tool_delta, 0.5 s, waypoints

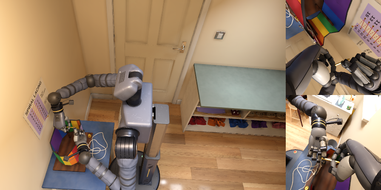R -372 1191 638, 30 95 10, -5 12 -99, 0, tips 18 37 106, 19 52 109, 6 44 67, -10 41 60, -22 41 55. L -345 1190 649, -31 -50 81, 25 -87 -44, 0, tips 17 -37 106, 19 -52 107, 7 -43 68, -10 -41 60, -22 -40 55. Base. Camera 1600, 6 79 61, 100 -7 0

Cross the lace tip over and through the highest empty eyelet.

R500500500500500500506t500494500i499508500m500500501r500500501l500500500 L500500500t500497499i500502499m500499499r500500500l501500500 B500500500
